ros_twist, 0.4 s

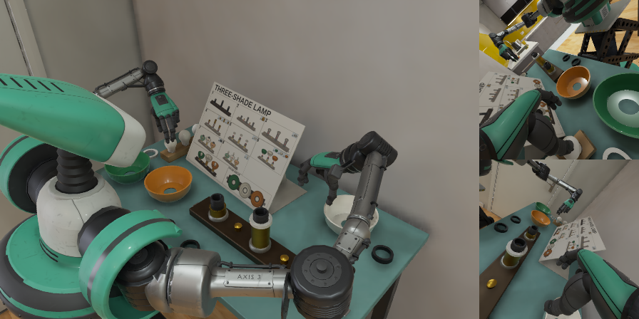R 531 -238 194, 0 13 -99, 11 99 13, 72, tips 15 3 124, 24 90 126, 6 90 125, -10 40 66, -21 39 59. L 492 364 125, 0 -4 -100, 23 97 -4, 71, tips 15 -4 124, 24 -90 125, 6 -90 125, -10 -40 66, -22 -39 59. Base. Camera -140 -652 823, 57 59 -57, 71 -70 -1

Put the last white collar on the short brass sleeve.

right_twist: {linear: {x: 0.014, y: 0.010, z: 0.003}, angular: {x: 0.01, y: -0.01, z: -0.09}}
right_gripper: {position: 0.072}
right_thumb: {thumb_x: 0.000, thumb_y: 0.000, thumb_z: 0.000}
right_index: {index_x: 0.000, index_y: 0.000, index_z: 0.000}
right_middle: {middle_x: 0.000, middle_y: 0.000, middle_z: 0.000}
right_ring: {ring_x: 0.000, ring_y: 0.000, ring_z: 0.000}
right_little: {little_x: 0.000, little_y: 0.000, little_z: 0.000}
left_twist: {linear: {x: -0.036, y: 0.176, z: -0.092}, angular: {x: 0.08, y: -0.02, z: -0.31}}
left_gripper: {position: 0.072}
left_thumb: {thumb_x: 0.000, thumb_y: 0.000, thumb_z: 0.000}
left_index: {index_x: 0.000, index_y: 0.000, index_z: 0.000}
left_middle: {middle_x: 0.000, middle_y: 0.000, middle_z: 0.000}
left_ring: {ring_x: 0.000, ring_y: 0.000, ring_z: 0.000}
left_little: {little_x: 0.000, little_y: 0.000, little_z: 0.000}
cmd_vel: {linear: {x: 0.000, y: 0.000}, angular: {z: 0.000}}
